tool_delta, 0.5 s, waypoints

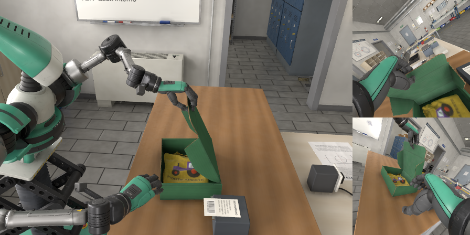R -98 633 646, 12 83 54, 60 -50 62, 69, tips 15 5 124, 21 89 126, 4 89 125, -12 90 122, -28 90 109. L 50 485 916, 50 86 -5, -86 50 -1, 0, tips 16 -45 121, 20 -58 124, 4 -59 124, -12 -59 122, -28 -59 109. Base. Camera 1597, 0 49 87, 100 -1 0

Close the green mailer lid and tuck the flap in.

R500500500500500500501t500501500i500500500m500500500r500500500l500501500 L498524484500502503501t501492497i500507498m500502499r500502499l501502500 B500500500
